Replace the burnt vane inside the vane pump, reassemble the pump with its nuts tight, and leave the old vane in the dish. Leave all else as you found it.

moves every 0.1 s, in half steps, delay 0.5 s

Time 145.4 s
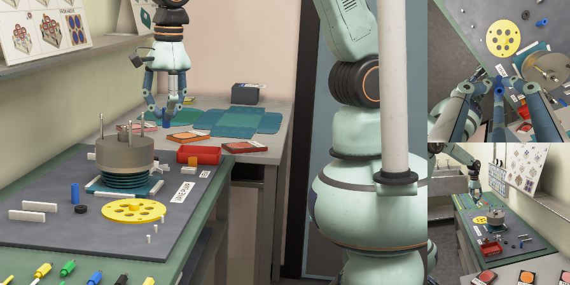C513 R479560557500600500467499594012t500488647i512507647m487507646e549458589

R501592502t500512494i485491491m513492492
R500574500
R502556499
R502538499t500509496i487493493m511493494
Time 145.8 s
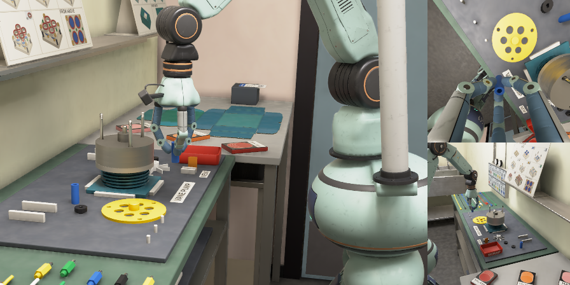C513 R483580554500600500467500594011t500488647i512507647m487507646e542463585

R500524500t500508496i489494494m509495495
hold
R500502500
R500500500m510494495
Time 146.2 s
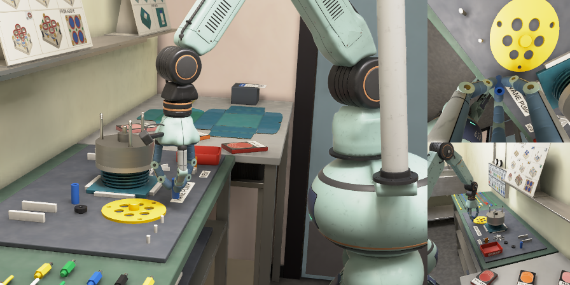C513 R483596554500600500467500594011t500488647i512507647m488507646e534468581

hold
Rt500506497i492495496m508496496
Rt500502499i497498499m503499499
Rt500499500i501501500m499501500
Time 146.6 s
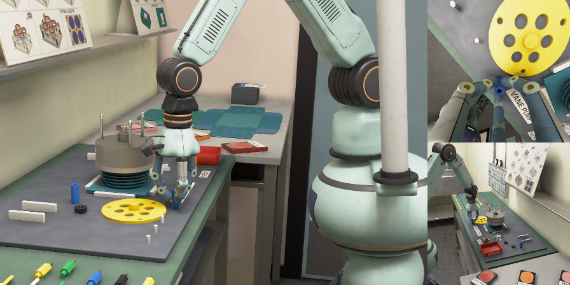C513 R483601554500600500467500594011t500488647i512507647m487507646e531471580

Rt500497500i503502500m497502500
R500498500t500495500i504503500m496502500
R500486500t500482499i514508499m485508500
R500470500t500473499i523513499m476513500
R500448500500492500500t500467500i530517500m469518500
R500426500500482500500t500463500i533519500m466519500
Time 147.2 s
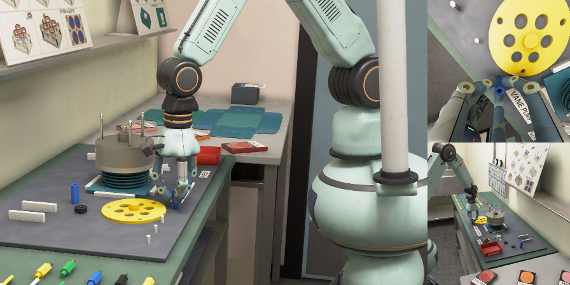C513 R483601554500600500467500594013t500487647i513508647m487508647e531471580

R498410501500472500500t500462500i534519500m465520500
R496404506502466499500t500468499i528516499m474515499
R490404509502462499500t500482499
R484410516500460500500t500493499i507504499
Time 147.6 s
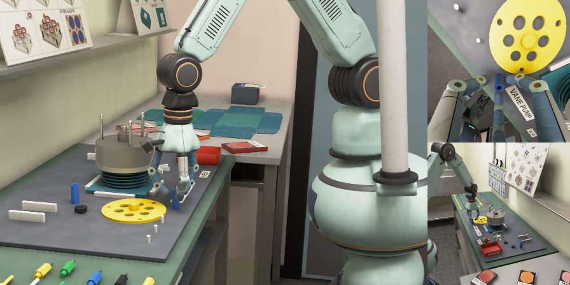C513 R483596554500600500466500594053t500465647i529517647m470517647e535467582

R478426524499462498500
R472438530501462497500
R466456536502460499500
R459472543500460500500
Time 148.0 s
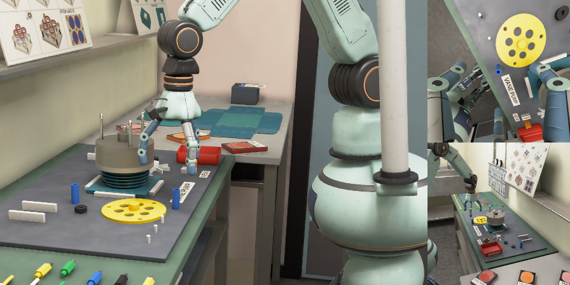C513 R482576555499600500446500584141t500421647i567539647m432539647e545460587

R450486552500462500500
R444498560503462501500
R438506569503460501500
R433506572500462500500
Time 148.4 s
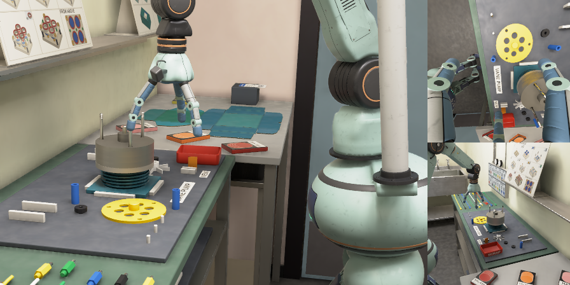C513 R478562559500600500426501567142t500418646i571541647m429541647e548459590

R436506567500470500500
R446506560503478501500
R461504542503488501500
R476502524
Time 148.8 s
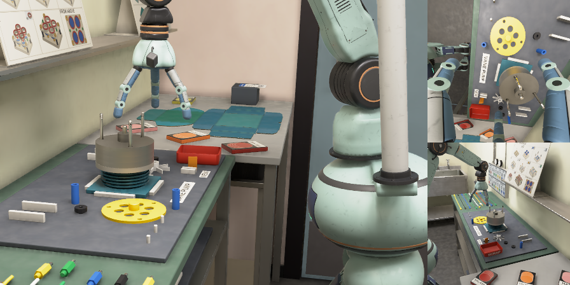C513 R468558570500600500410500543142t500418646i571541647m429541647e544460592

R489500512501500502500
hold
hold
hold
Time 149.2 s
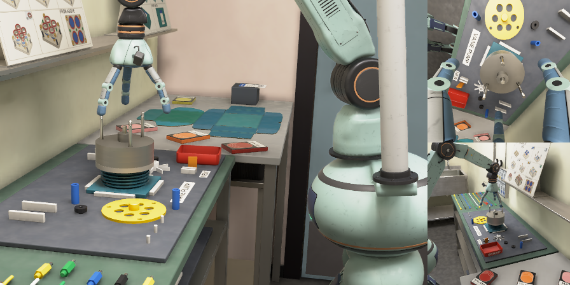C513 R454559585501600500402501520142t500418646i571541647m429541647e534466595

hold
hold
hold
hold
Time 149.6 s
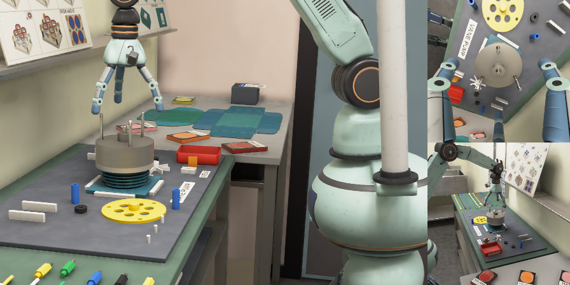C513 R451559589500600500402500519142t500418646i571541647m429541647e532467596

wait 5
R500512500
R500524500
R500538500
R500550500
R500556500
R500558500
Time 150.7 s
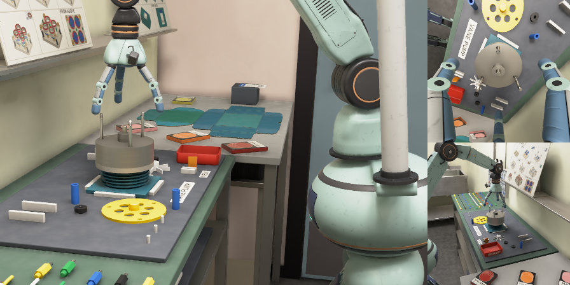C513 R451560588500600500402500519142t500418646i571541647m429541647e532468596

R500548500
R502540499
R500528500
R500522500
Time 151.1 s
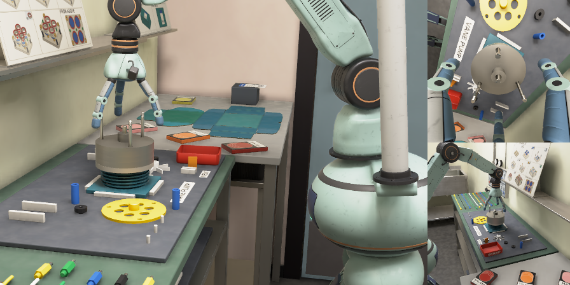C513 R451569588500600500402500519142t500418646i571541647m429541647e530469596

R500512500
hold
hold
Rt500506500i496497500m504498500
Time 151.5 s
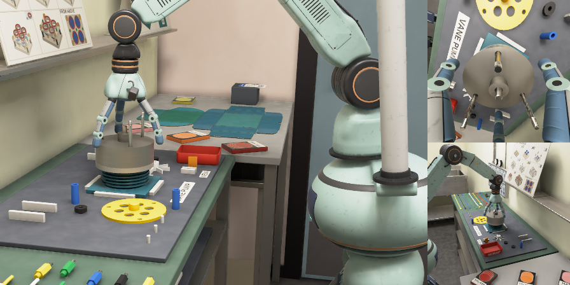C513 R451579588500600500402500519142t500418646i571541647m429541647e526472596

hold
Rt500506500i496498500m504498500
Rt500504500i496498500m504498500
Rt500503500i496498500m504498500
Rt500502500m504498500
Rt500498500i501500500m501499500
Rt500513503i482489503m519489503
